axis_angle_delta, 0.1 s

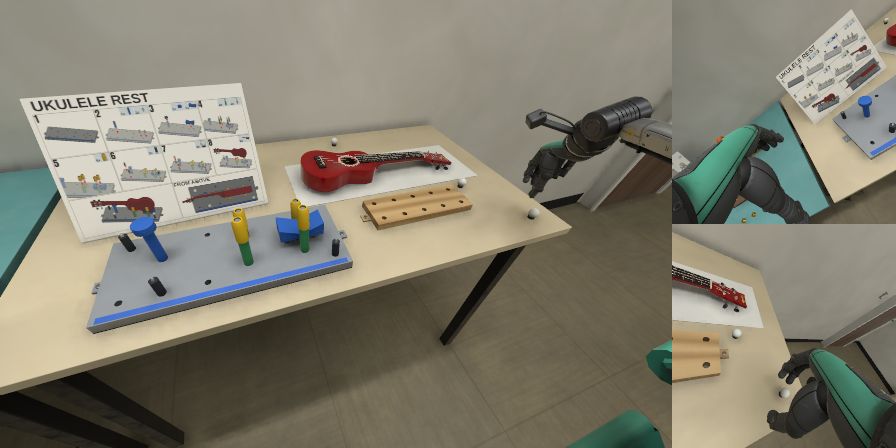R 479 -665 122, -1 1 -100, 72 -69 -2, 47, tips 15 16 124, 24 78 125, 6 77 125, -10 40 66, -22 39 60. L 448 419 325, 0 -1 -100, -100 0 0, 96, tips 15 12 123, 21 -106 124, 4 -106 125, -13 -107 122, -28 -104 102. Base. Head -20 36. Camera 139 -30 473, 68 -28 -68, -34 -94 4

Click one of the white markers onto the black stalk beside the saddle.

right position: -0.1 -5.0 -1.7; rotation: -0.18 -0.08 -0.98 3.6; thumb: 0.0 -0.1 0.0; index: 0.0 0.0 0.0; middle: 0.0 0.0 0.0; ring: 0.0 0.0 0.0; little: 0.0 0.0 0.0
left position: 0.0 0.0 0.0
base: 0.0 0.0 0.0
